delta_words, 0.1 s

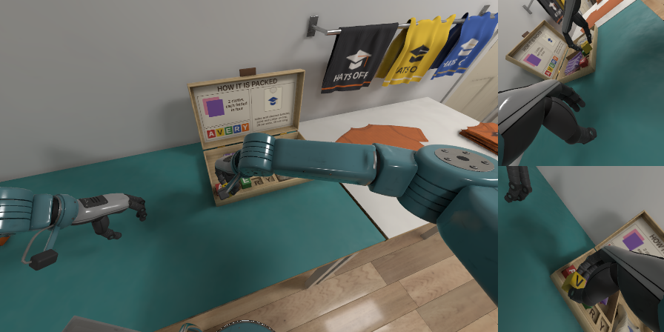R -57 437 329, 0 100 0, -60 0 80, 27, tips 15 27 124, 22 68 125, 4 69 125. L -305 450 217, 0 100 0, -60 0 -80, 47, tips 15 -16 124, 22 -78 125, 4 -78 125. Base. Head 10 47. Camera 1327, 0 73 69, 100 0 0

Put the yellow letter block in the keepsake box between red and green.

R right 2 up 1 away 15 cw 8 close 15t501514496i499490497m500496498 L right 0 open 1t500500500i500500500m500501500 B500500500
